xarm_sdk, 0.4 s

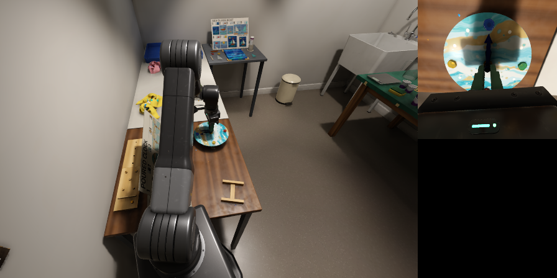R 559 -344 90, 0 0 -100, 99 -14 0, 11. Base. Camera -97 -34 775, 62 -28 -73, -41 -91 0
arm.set_servo_cartesian([558.7, -343.6, 90.5, -180.0, 0.2, 81.9])
arm.set_gripper_position(85)
base.move(0.0, 0.0, 0.0)

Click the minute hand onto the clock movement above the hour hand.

arm.set_servo_cartesian([558.8, -344.0, 90.3, -179.9, 0.1, 81.8])
arm.set_gripper_position(1)
base.move(-0.1, -0.1, 0.0)
